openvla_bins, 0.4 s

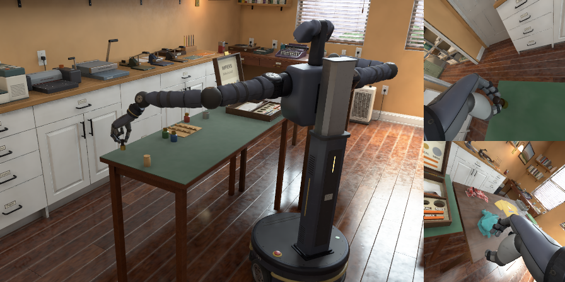R 666 -369 2421, -7 85 52, -23 -52 82, 39, tips 15 20 124, 24 74 126, 7 74 125, -10 40 66, -21 39 59. L -414 -5 1748, -2 93 37, 99 -2 13, 13, tips 14 -32 124, 24 -60 127, 6 -59 125, -10 -43 56, -22 -42 51. Base. Camera 1510, 3 -93 -37

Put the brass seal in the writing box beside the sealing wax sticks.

128 128 128 128 128 128 104 128 128 128 128 128 128 128 128 128 128 128 128 128 128 128 138 121 132 128 133 130 0 128 128 128 128 128 128 128 128 128 128 128 128 128 128 128 128 128 128
